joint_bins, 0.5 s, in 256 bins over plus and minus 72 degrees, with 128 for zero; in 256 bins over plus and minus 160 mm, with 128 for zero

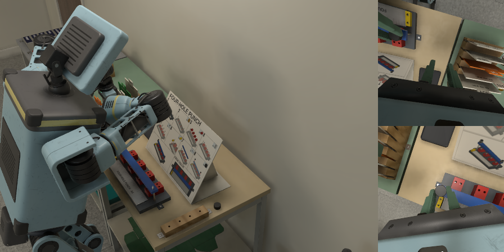R joints 116 -15 -112 111 58 -71 -75, 298 158 124, 38 24 -89, 53 -85 0, 26. L joints 125 72 -113 137 87 -80 64, 336 297 180, 1 -1 -100, 1 100 -1, 30. Torso joints 457. Base. Camera -164 -1276 1280, 40 69 -60, 85 -52 -4

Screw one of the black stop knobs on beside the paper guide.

123 128 129 126 124 124 125 0 128 128 128 128 128 128 128 69 128 128 128 128
